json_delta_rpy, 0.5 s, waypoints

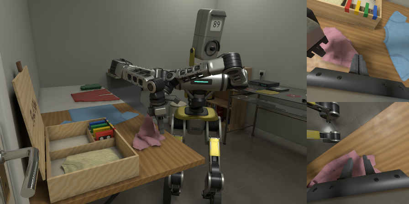R 415 -192 55, -4 12 -99, 96 27 -1, 30. L 297 -265 99, 37 -53 -76, -81 -58 0, 2. Base. Camera 1257 -110 423, -95 -14 -27, -14 99 1

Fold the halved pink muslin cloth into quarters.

{"right": {"position": {"x": 10.8, "y": 1.5, "z": 1.9}, "rotation": {"roll": -1.3, "pitch": 0.0, "yaw": -12.4}, "grip": 0.30}, "left": {"position": {"x": -0.1, "y": 0.0, "z": -0.2}, "grip": 0.04}, "base": {"forward": 0.1, "left": 0.0, "turn_left": 0.0}}
